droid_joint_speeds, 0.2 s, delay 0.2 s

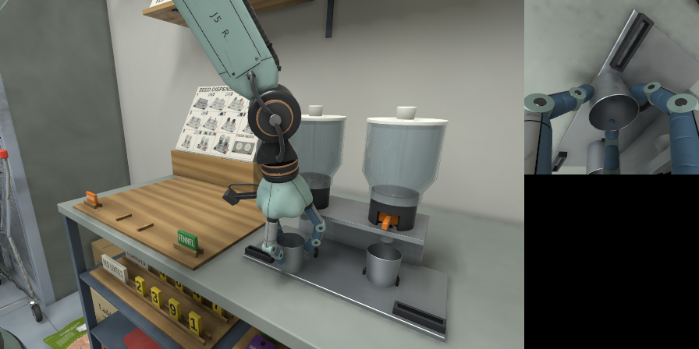R joints 31 23 118 28 23 -54, 410 -224 53, 24 -1 -97, 97 -2 24, 49, tips 0 -31 146, 28 16 146, -29 17 146. Torso joints 276. Base. Camera 18 -429 311, 80 54 -26, 56 -83 0

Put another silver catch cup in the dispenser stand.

[0.00, 0.00, 0.00, 0.00, 0.00, 0.00, 0.66, 0.000, -0.039, 0.009, 0.047, 0.029, 0.013, -0.046, 0.025, 0.011, 0.000, 0.000, 0.000, 0.00]
